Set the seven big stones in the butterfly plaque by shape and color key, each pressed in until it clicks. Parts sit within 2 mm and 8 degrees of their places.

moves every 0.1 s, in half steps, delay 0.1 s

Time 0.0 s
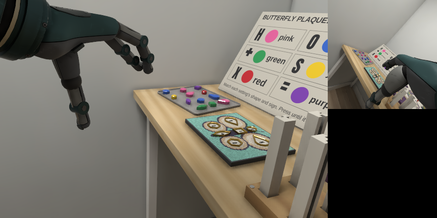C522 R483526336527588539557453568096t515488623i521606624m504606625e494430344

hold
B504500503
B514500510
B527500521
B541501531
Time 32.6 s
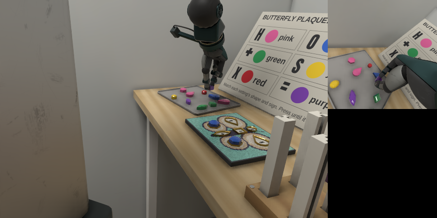C522 R536551429494600507569500573004t515534624i515561625m506544563e520411399

R522502364497524500500
R522502361497526500500
R522502364499528499500
R521504374499528499500
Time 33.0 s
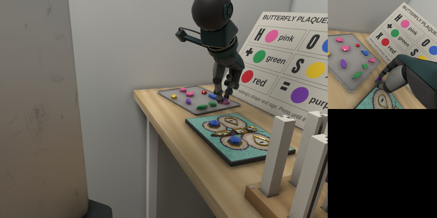C522 R540551402495600507581500559004t515534624i515561625m506544563e532412388

R519506388499526499500
R515508411497522500500
R511508437499516499500
R508508461500510500500
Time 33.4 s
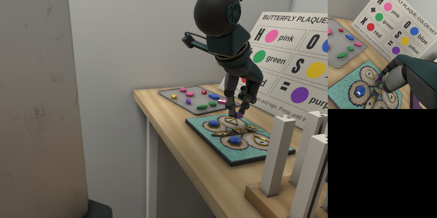C522 R543552384497600507589500545004t515534624i515561625m506544563e540415377

R505508480
R504508493500502500500
hold
hold
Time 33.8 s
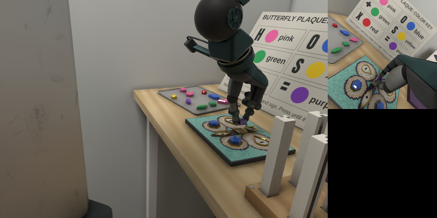C522 R543554381497600507590500543004t515534624i515561625m506544563e541417375

R500500500
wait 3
R501508499
R500518497
R500520497
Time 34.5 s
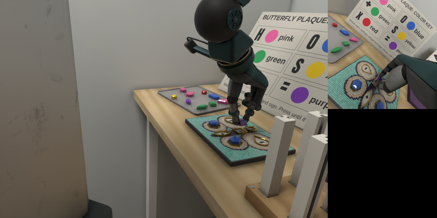C522 R543554381497600507590500543004t515534624i515561625m506544563e541417374

R499516499
R500510500500500500500
R500508500
hold
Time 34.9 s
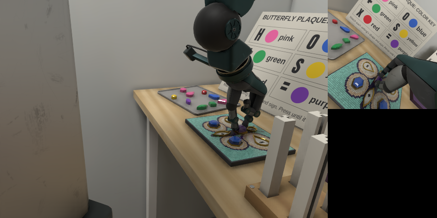C522 R543558381497600507590500543004t515534624i515561625m506544563e541421374

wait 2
Rt500503499i500497499
Rt500501500i500500501
Rt500498500i500502500
Rt500497500i500503500
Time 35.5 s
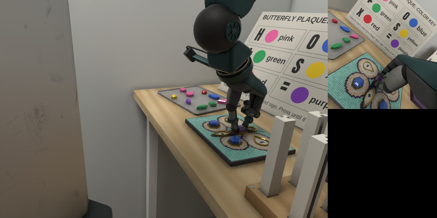C522 R543558381497600507590500543005t515533624i515562625m506544563e541421374

Rt500497500
hold
Rt500498500i500501500m500498503
Rm500499507
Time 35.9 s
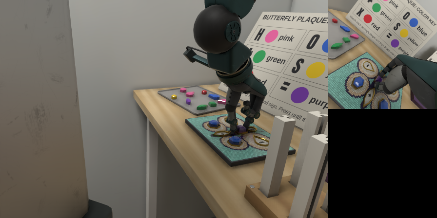C522 R543558381497600507590500543010t515530624i515565626m506544564e541421374

R500496500t500498501i500501500m500499507
R500488500m500500503
R497478497499500504500m500500502
R490472493495502512500m500500502
